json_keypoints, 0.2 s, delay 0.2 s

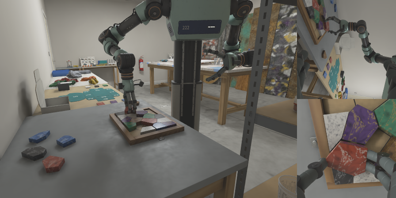R 259 -388 57, 0 0 -100, 93 37 0, 64, tips 0 -41 145, 12 41 146, -12 40 146. L 202 28 252, 0 -99 -15, -4 -15 99, 126, tips 0 75 145, 12 -74 147, -12 -74 147. Base. Camera 1082 -313 328, -96 3 -27, 4 100 -3
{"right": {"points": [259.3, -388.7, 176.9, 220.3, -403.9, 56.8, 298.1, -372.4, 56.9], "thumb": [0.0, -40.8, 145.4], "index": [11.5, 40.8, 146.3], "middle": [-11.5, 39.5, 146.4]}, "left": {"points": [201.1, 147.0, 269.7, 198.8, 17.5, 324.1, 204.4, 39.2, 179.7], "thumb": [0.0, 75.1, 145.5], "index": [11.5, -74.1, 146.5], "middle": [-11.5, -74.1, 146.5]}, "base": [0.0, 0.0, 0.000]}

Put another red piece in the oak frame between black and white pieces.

{"right": {"points": [260.2, -388.6, 168.6, 227.7, -399.8, 48.5, 292.5, -376.2, 48.6], "thumb": [0.0, -31.0, 144.5], "index": [11.5, 32.1, 145.4], "middle": [-11.5, 31.8, 145.5]}, "left": {"points": [201.1, 146.9, 269.7, 198.8, 17.4, 324.1, 204.4, 39.1, 179.7]}}
